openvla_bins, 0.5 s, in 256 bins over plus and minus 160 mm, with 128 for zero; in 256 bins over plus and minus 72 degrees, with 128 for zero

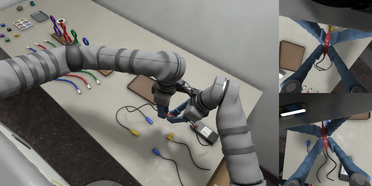R 129 92 715, -40 37 84, 46 -71 53, 13. L 94 76 724, 5 61 79, -45 72 -53, 13. Camera 1525, 1 -59 -81

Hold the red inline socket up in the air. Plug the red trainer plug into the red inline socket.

135 130 125 128 128 128 0 128 128 128 128 127 128 0
